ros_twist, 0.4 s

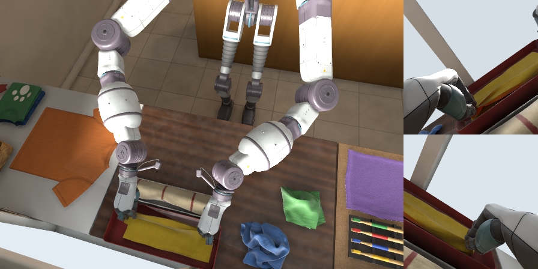R 1032 -243 832, 35 0 -94, 94 0 35, 0, tips 21 48 154, 31 62 155, 6 59 154. L 1028 50 829, 35 -2 -94, -93 6 -35, 0, tips 20 -46 154, 30 -62 155, 4 -60 154. Base. Camera 1101 118 1812, -42 -17 -89, -26 96 -7

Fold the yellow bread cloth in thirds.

right_twist: {linear: {x: 0.037, y: -0.003, z: 0.064}, angular: {x: 0.01, y: -0.47, z: 0.00}}
right_gripper: {position: 0.000}
right_thumb: {thumb_x: 0.000, thumb_y: 0.000, thumb_z: 0.000}
right_index: {index_x: 0.000, index_y: 0.000, index_z: 0.000}
right_middle: {middle_x: 0.000, middle_y: 0.000, middle_z: 0.000}
left_twist: {linear: {x: 0.037, y: -0.005, z: 0.055}, angular: {x: -0.02, y: -0.47, z: 0.00}}
left_gripper: {position: 0.000}
left_thumb: {thumb_x: 0.000, thumb_y: 0.000, thumb_z: 0.000}
left_index: {index_x: 0.000, index_y: 0.000, index_z: 0.000}
left_middle: {middle_x: 0.000, middle_y: 0.000, middle_z: 0.000}
cmd_vel: {linear: {x: 0.000, y: 0.000}, angular: {z: 0.000}}
